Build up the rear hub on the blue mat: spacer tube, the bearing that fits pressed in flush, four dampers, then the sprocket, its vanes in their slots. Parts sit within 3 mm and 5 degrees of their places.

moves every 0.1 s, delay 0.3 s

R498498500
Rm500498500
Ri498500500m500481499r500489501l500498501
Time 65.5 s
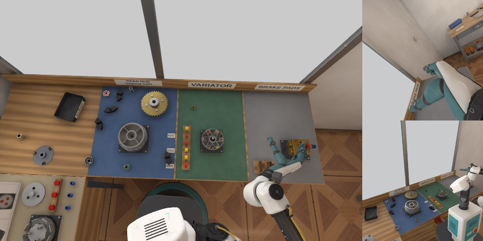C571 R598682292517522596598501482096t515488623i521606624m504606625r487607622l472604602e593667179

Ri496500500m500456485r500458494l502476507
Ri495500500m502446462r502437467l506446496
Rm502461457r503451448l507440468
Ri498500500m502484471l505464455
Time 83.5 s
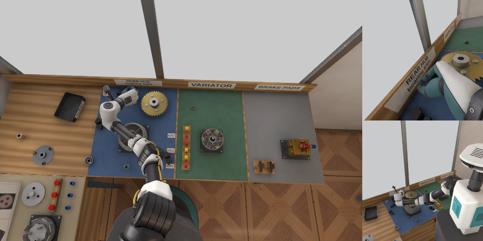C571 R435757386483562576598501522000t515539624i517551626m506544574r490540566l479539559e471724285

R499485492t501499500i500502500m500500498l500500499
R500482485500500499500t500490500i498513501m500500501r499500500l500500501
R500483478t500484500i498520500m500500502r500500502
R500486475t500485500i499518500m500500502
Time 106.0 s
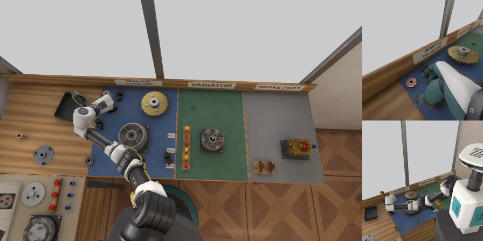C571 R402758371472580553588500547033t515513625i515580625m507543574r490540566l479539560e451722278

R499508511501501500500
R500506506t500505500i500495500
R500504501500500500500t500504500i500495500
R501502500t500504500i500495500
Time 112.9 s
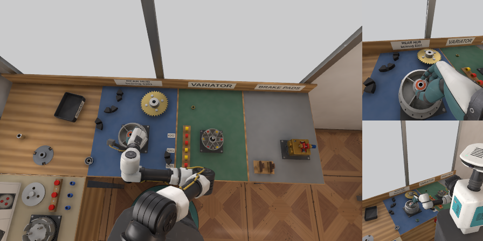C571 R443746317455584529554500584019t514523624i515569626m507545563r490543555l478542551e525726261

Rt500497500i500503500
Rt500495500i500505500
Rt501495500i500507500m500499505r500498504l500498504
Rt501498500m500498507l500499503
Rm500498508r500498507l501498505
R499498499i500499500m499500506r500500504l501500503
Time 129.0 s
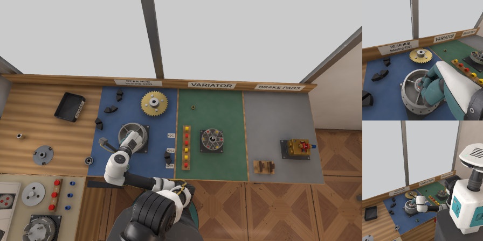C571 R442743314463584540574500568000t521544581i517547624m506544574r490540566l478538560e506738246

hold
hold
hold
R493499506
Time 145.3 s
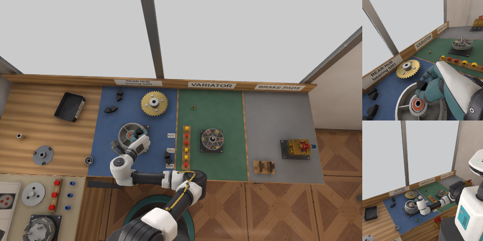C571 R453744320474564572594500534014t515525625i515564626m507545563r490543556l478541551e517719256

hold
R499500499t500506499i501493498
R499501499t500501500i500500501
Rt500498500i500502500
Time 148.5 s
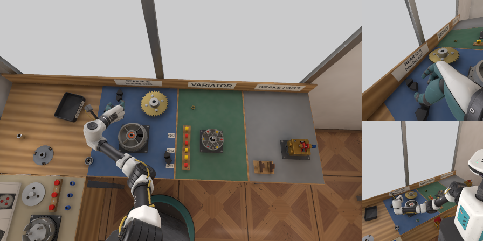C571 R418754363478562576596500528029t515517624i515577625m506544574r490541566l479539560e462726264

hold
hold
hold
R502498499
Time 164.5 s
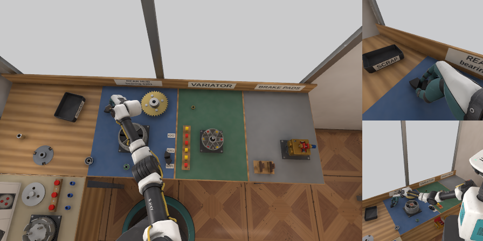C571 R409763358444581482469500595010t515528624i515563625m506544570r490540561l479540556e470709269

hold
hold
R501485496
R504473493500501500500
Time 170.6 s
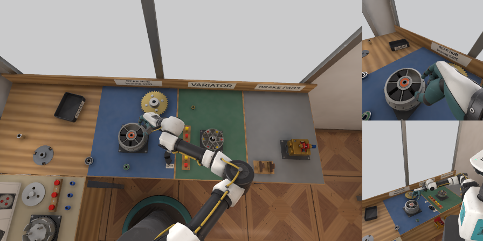C571 R458743324449582474454500589026t515518624i515575626m506543574r490540566l478540558e550682261

R514500502500479500500
R514501499501479500500
R514501496501479499500
R514502493501479499500
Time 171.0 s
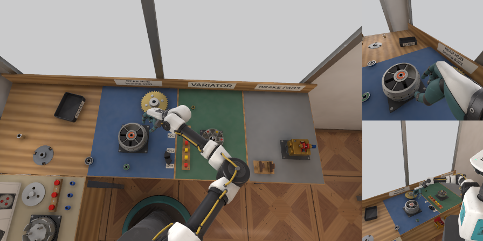C571 R463743327457583464437500577026t515518624i515575626m506543574r490540566l478540559e546686263

R514502491500479499500
R514503489500480499500
R514503486501480499500
R514503483501480500500
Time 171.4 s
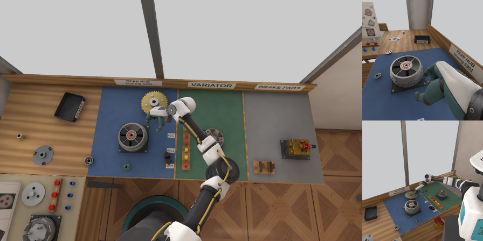C571 R471744326471583453415500552026t515518624i515575626m506543574r490540566l479540559e539693266

R513504480501479500500
R513505478500480499500
R513506475500480499500
R513508473501480500500
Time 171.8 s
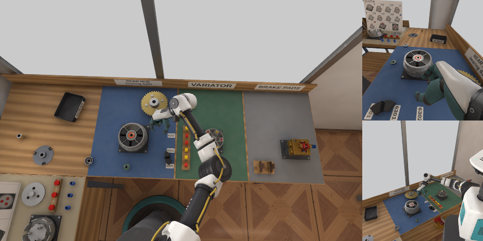C571 R477746321486584447403500525026t515518624i515575626m506543574r490540566l479540559e533697267

R511509473501482500500
R509509476500485499500
R506511481500489500500
R504511487500493500500
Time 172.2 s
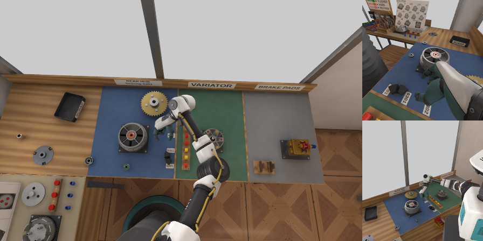C571 R483750311502584446400500496026t515518624i515575626m506543574r490540566l479540559e533699267

R502507493
hold
R499499499500500500500
R499498499
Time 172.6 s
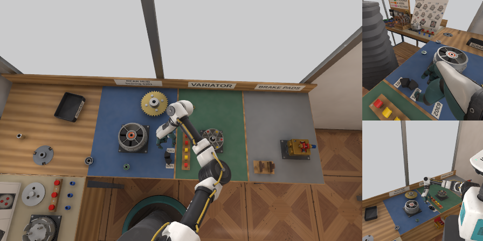C571 R487755304511585448402500479026t515518624i515575626m506543574r490540566l479540559e534701264

R499499495
R499504485
R498508477
R498510476
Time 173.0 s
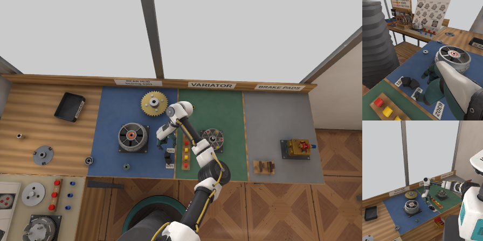C571 R487756303511584448402500478026t515518624i515575626m506543574r490540566l479540559e534701264

R498510480t500504501i500495500
R499508487
R499507492t500504500i500495500
R499505496500499500500t500505500i500494500
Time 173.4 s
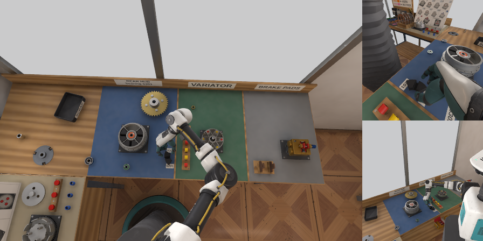C571 R486760295512584448402500478025t515518624i515575626m506543574r490540566l479540559e539700261

R499503498t500505500i500494500
Rt500504500i500494500
Rt500505500i500494500
Rt500502499i500498499
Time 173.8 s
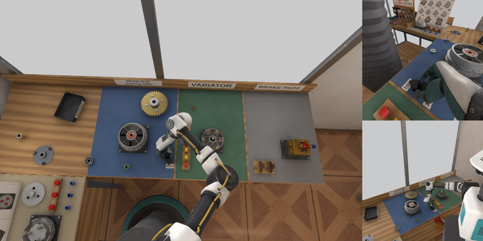C571 R486763292512584448402500478017t515523624i515569626m506543574r490540566l479540559e541701259

R499499499t500506498i501494498m500500499r500500499l500500499
Rt500509497i501491497m500500497r500500497l500500497
Ri501492498
Rm500500497r500500497l501500498
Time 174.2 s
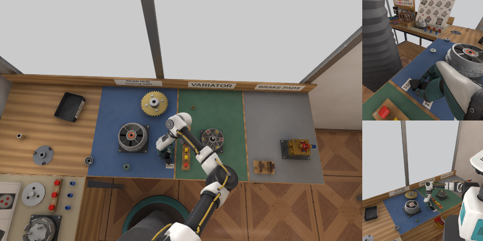C571 R486763292512584448403500478012t515526625i515564626m506543574r490540566l479539559e540701259

Rm500500497r500500497l501501498
Rt501507499m500500497r500500497l501501498
Ri501492498m500500497r500500497l500500498
R500498499m500500497r500500497l500500498
hold
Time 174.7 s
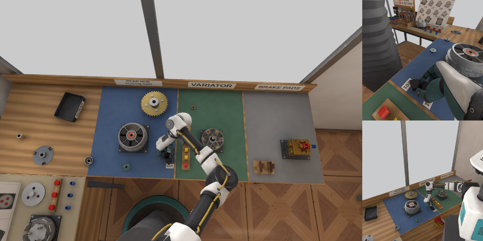C571 R486763292512584448403500478010t515528624i515564625m507543570r490540562l479540556e540701259

R500498499t501508498m500500497r500501498l500501498
hold
hold
R498489506m500501499r499501499l500501499
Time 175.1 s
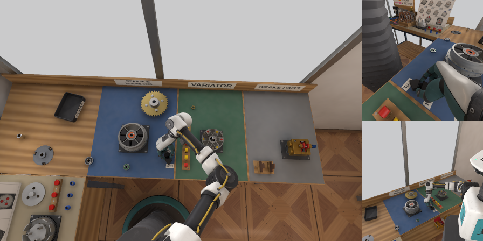C571 R486763292512584448403500478011t515527624i515563625m507543566r490540559l479540553e540701259

R495478516
R490471530500502500500
R485470538500506500500m500501499r500502499
R481472540500512500500
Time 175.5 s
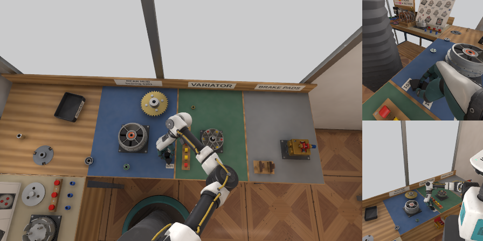C571 R487763292512584448403500478010t515528624i515563625m507543564r490541557l478541552e540701259

R480475536500516499500
R481479528500519499500t500509498i501491497
R483483521501520500500t501511498i502490497
R485487515501520500500
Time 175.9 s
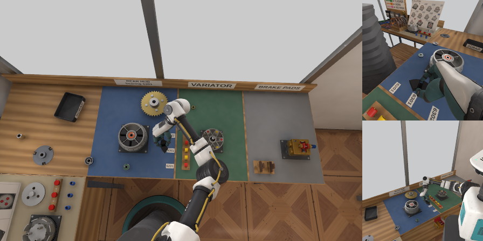C571 R481751308507584447401500486011t515528624i515563625m507545563r490543556l478542551e531701266

R486489512501520500500t501511497
R485489510500520500500i501490497
R486490508500519500500
R486492507500519500500
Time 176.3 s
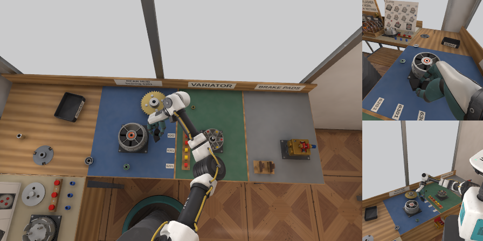C571 R473744318493584447401500514011t515528624i516563625m507545562r490543556l478542551e530699268

R487493506501520501500
R487493505501520501500
R487493503500520500500
R487494503500520500500
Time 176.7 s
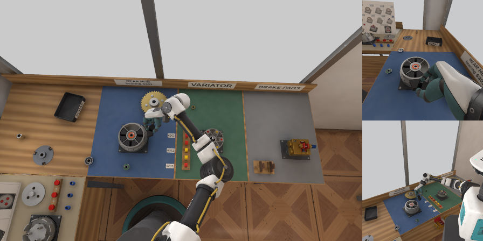C571 R467740322479584451409501541011t515528624i515563625m507545562r490543556l478542551e536695267

R487495503500520500500
R487495502500520500500
R487496501500520500500
R487496501501520500500
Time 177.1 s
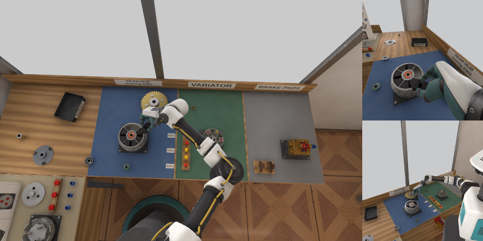C571 R461738325465584459424500565011t515528624i515563625m507545562r490543556l478542551e543688265

R486497500500520500500
R486497499500520500500
R487497499500520500500
R487498500501520500500
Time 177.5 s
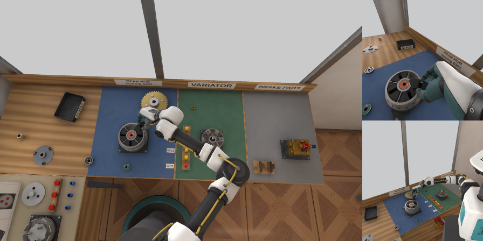C571 R456737327456585471446500584011t515528624i515563625m507545562r490543556l478542551e547686263

R486499500501520500500
R486501499500520500500
R486503498500520500500
R489507499500517500500
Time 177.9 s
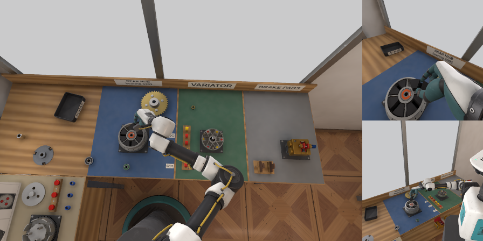C571 R451737327449585485471500596011t515528624i515563625m507545562r490543556l478542551e543700257

R491509499501513500500
R495509499501508500500
R498508499
R500504500
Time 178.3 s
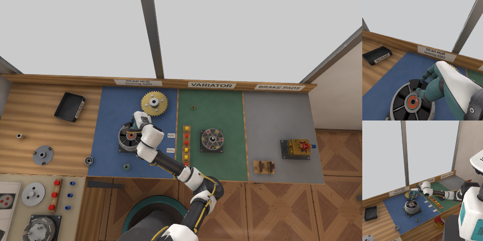C571 R445738327446584499498500600011t515528624i515563625m507545562r490543556l478542551e528720249

R500502499
R499500499
hold
hold
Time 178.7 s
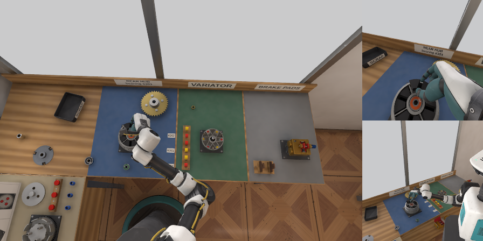C571 R444742328446584503505500600011t515528624i515563625m507545562r490543556l478542551e522726245

hold
R499499499499500498500
R499500498499501497500
R498502498
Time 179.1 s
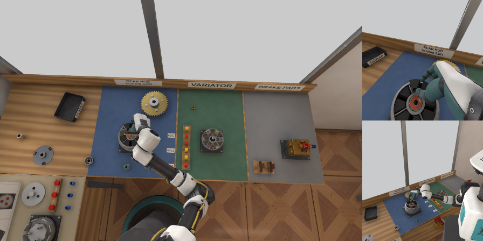C571 R444742328446584503505500600011t515528624i515563625m507545562r490543556l478542551e522726244

R499504499500500499500
R499504499
R500504499
hold
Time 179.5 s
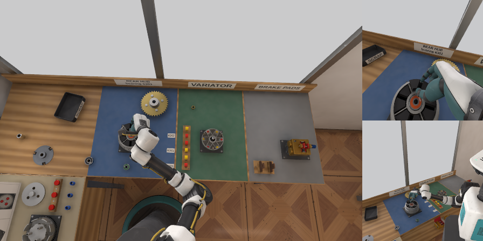C571 R444743327449586503506500600011t515528624i515563625m507545562r490543556l478542551e520727244

hold
hold
R499500499t500507498i501492498
R499501499t500502499i500497499
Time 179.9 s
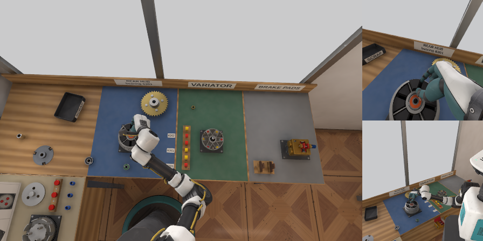C571 R444745327449586503506500600010t515529624i515563625m507545562r490543556l478542551e520728243

R499499499t500499500i500501500
R499496499t500497500i500503500
R499489499t500495500i500505500
R499482499t500494500i500507500m500499505r500498503l501498502
R499478499t500497500m500498507r500498506l500499503
